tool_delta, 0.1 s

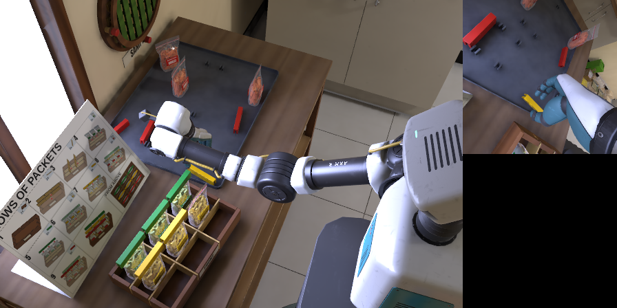R -108 1173 814, 1 94 -35, 43 31 84, 33, tips 15 23 125, 24 70 125, 6 70 125, -10 40 66, -22 39 60. Base. Camera 2044, 0 82 58, 100 0 0

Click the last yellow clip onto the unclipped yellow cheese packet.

R501502511501500500488t500511497i499495499m500495498r500500499l501500498 B500500500
